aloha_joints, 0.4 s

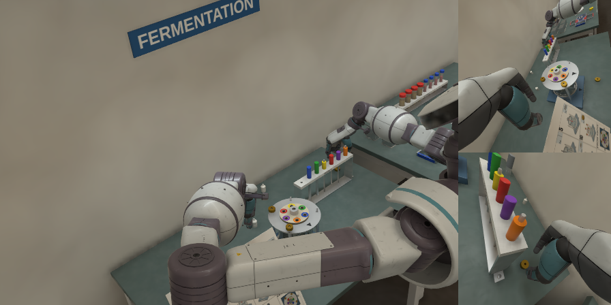R joints 61 35 -28 44 76 -66 -62, 842 -471 76, 0 0 -100, 71 71 0, 23, tips 22 27 153, 22 89 155, 9 54 93. L joints 126 69 -123 121 90 -40 2, 581 247 328, -1 0 -100, -67 74 1, 18, tips 21 -31 153, 23 -85 155, 9 -54 93. Torso joints 543. Base. Camera -386 929 1378, 70 -46 -55, -61 -78 -12
[2.195, 1.212, -2.145, 2.114, 1.572, -0.693, 0.034, 0.16, 0.021, -0.031, 0.153, 0.023, -0.085, 0.155, 0.009, -0.054, 0.093, 1.065, 0.616, -0.486, 0.760, 1.323, -1.154, -1.085, 0.20, 0.022, 0.027, 0.153, 0.022, 0.089, 0.155, 0.009, 0.054, 0.093, 0.543, 0.000, 0.000, 0.000]

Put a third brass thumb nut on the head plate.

[2.196, 1.213, -2.144, 2.115, 1.572, -0.693, 0.034, 0.15, 0.021, -0.031, 0.153, 0.023, -0.085, 0.155, 0.009, -0.054, 0.093, 1.061, 0.599, -0.512, 0.707, 1.351, -1.107, -1.121, 0.20, 0.021, 0.027, 0.153, 0.022, 0.089, 0.155, 0.008, 0.054, 0.093, 0.542, 0.000, 0.000, 0.000]
